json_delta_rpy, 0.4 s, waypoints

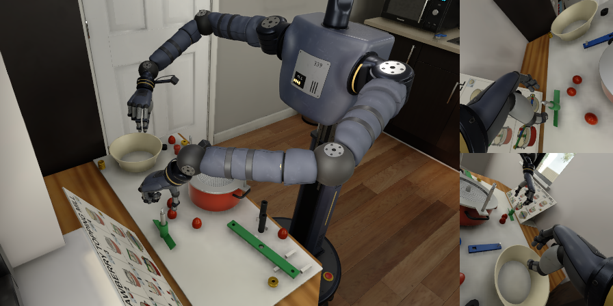R 516 -358 158, 25 29 -92, 57 72 38, 31, tips 15 23 124, 24 70 126, 6 70 126, -10 40 66, -22 39 60. L 632 -3 142, 0 1 -100, -49 87 1, 59, tips 15 -10 124, 24 -84 125, 7 -84 125, -10 -40 66, -21 -39 59. Camera 925 635 827, -51 -63 -59, -80 59 6

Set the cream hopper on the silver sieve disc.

{"right": {"position": {"x": -30.5, "y": -71.6, "z": -23.1}, "rotation": {"roll": 8.8, "pitch": -6.8, "yaw": -1.5}, "grip": 0.33, "thumb": {"thumb_x": 0.1, "thumb_y": 0.1, "thumb_z": 0.0}, "index": {"index_x": 0.0, "index_y": 0.1, "index_z": 0.0}, "middle": {"middle_x": 0.0, "middle_y": 0.8, "middle_z": 0.0}, "ring": {"ring_x": -0.1, "ring_y": 0.0, "ring_z": 0.0}, "little": {"little_x": 0.3, "little_y": 0.0, "little_z": 0.0}}, "left": {"position": {"x": 0.5, "y": 0.5, "z": -0.4}, "thumb": {"thumb_x": 0.0, "thumb_y": 0.3, "thumb_z": 0.0}, "index": {"index_x": 0.0, "index_y": -0.2, "index_z": 0.0}, "middle": {"middle_x": 0.0, "middle_y": -0.2, "middle_z": 0.0}, "ring": {"ring_x": 0.0, "ring_y": 0.1, "ring_z": 0.0}, "little": {"little_x": 0.2, "little_y": 0.0, "little_z": 0.0}}}
